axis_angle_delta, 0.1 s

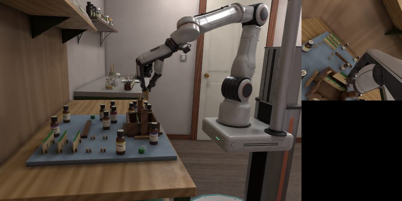R 520 76 226, 8 -26 -96, 99 -5 10, 0, tips 22 55 176, 25 75 179, 9 64 89, -14 60 80, -31 59 73. Base. Camera 626 1004 365, -13 -97 -21, -99 13 2

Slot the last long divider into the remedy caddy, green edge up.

position: -0.8 -0.6 -4.5; rotation: -0.88 0.47 0.04 1.1; thumb: 0.2 1.6 -0.5; index: 0.2 -1.7 -0.6; middle: 0.0 0.0 0.0; ring: 0.0 0.0 0.0; little: 0.1 0.0 0.0
base: 0.0 0.0 0.0
